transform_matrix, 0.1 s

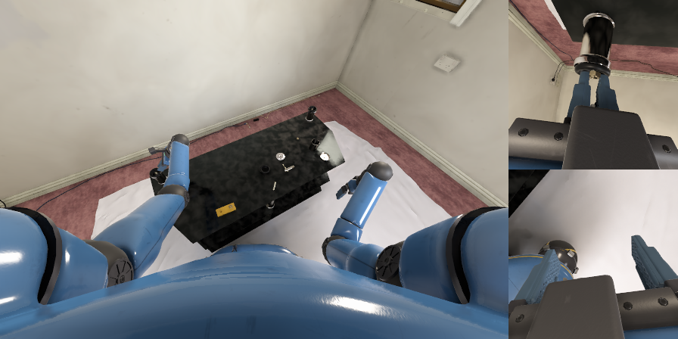R 410 -450 570, 0 0 -100, 0 -100 0, 94. L 574 490 563, -17 68 -71, -97 -24 0, 12. Base. Head 0 58. Camera 99 0 1318, 52 0 -85, 0 -100 0
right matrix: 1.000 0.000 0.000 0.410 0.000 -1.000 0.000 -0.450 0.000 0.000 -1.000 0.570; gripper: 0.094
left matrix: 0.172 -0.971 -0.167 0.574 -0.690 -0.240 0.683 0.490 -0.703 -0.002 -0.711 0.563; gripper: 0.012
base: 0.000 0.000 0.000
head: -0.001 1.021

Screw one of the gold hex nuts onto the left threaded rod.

left matrix: 0.172 -0.971 -0.167 0.574 -0.690 -0.240 0.683 0.492 -0.703 -0.002 -0.711 0.562; gripper: 0.000
head: 0.001 1.021
